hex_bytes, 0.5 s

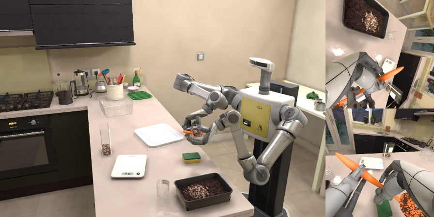R 142 610 1277, -15 91 -39, -93 0 36, 9, tips 17 33 122, 18 69 123, 7 49 67, -11 47 60. L 120 573 1213, -96 -3 29, 16 -89 42, 14, tips 16 -32 134, 25 -61 136, 6 -64 136, -12 -62 131. Base. Camera 791, -1 34 94, 100 2 0

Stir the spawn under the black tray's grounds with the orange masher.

800800800800800800FFF800800800800800800800800800800800800800800800800800800FFF8405F97047CC9037777F589A7B77FF8477E9800800800
